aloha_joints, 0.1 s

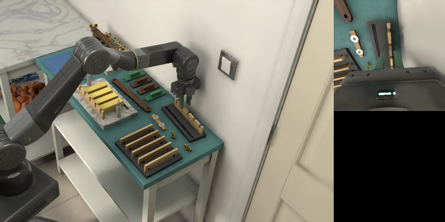R joints 20 58 38 0 78 -88, 705 -311 84, 8 -3 -100, 92 -38 9, 24. Torso joints 399. Base. Camera -471 -981 1234, 63 40 -66, 59 -80 7
[0.357, 1.014, 0.671, -0.003, 1.365, -1.535, 0.22, 0.399, 0.000, 0.000, 0.000]

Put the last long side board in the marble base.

[0.360, 1.020, 0.659, -0.004, 1.363, -1.538, 0.22, 0.399, 0.000, 0.000, 0.000]
